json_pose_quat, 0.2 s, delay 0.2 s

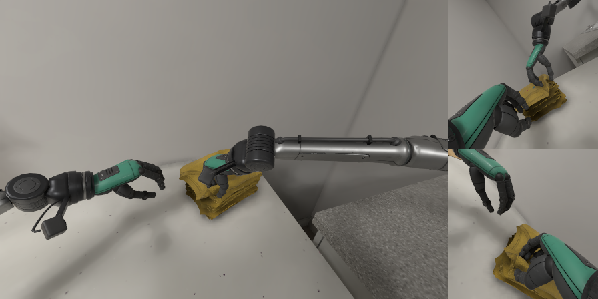R 513 8 928, 7 6 -100, 80 59 9, 28, tips 16 27 124, 21 69 125, 4 71 125, -13 68 122, -28 70 109. L 504 167 939, 33 -46 -82, -49 66 -57, 16, tips 15 -31 124, 21 -62 125, 4 -62 125, -13 -63 122, -27 -65 110. Base. Head -2 22. Camera 173 -3 1270, 85 -3 -53, -3 -100 1
{"right": {"position": [0.513, 0.008, 0.928], "rotation": [0.019, 0.451, 0.892, 0.041], "gripper": 0.028, "thumb": [0.016, 0.027, 0.124], "index": [0.021, 0.069, 0.125], "middle": [0.004, 0.071, 0.125], "ring": [-0.013, 0.068, 0.122], "little": [-0.028, 0.070, 0.109]}, "left": {"position": [0.504, 0.167, 0.939], "rotation": [0.088, -0.299, 0.907, -0.283], "gripper": 0.016, "thumb": [0.015, -0.031, 0.124], "index": [0.021, -0.062, 0.125], "middle": [0.004, -0.062, 0.125], "ring": [-0.013, -0.063, 0.122], "little": [-0.027, -0.065, 0.110]}, "base": [0.000, 0.000, 0.000], "head": [-0.034, 0.385]}

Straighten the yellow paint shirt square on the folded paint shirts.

{"right": {"position": [0.516, 0.010, 0.929], "gripper": 0.015, "thumb": [0.016, 0.040, 0.121], "index": [0.021, 0.062, 0.124], "middle": [0.004, 0.067, 0.125], "ring": [-0.013, 0.064, 0.122], "little": [-0.028, 0.066, 0.109]}, "left": {"middle": [0.004, -0.063, 0.125], "little": [-0.027, -0.066, 0.109]}}
